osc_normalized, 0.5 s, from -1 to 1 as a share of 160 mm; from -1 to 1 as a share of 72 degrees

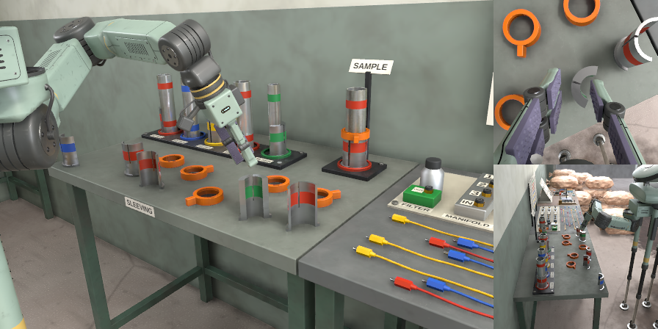R 578 -193 125, 39 -17 -90, -44 -90 -3, 32. Base. Camera -59 -756 412, 71 62 -34, 65 -76 -5

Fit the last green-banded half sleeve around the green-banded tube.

[0.005, -0.005, -0.081, 0.000, 0.000, 0.000, 0.47, 0.006, 0.000, 0.000]
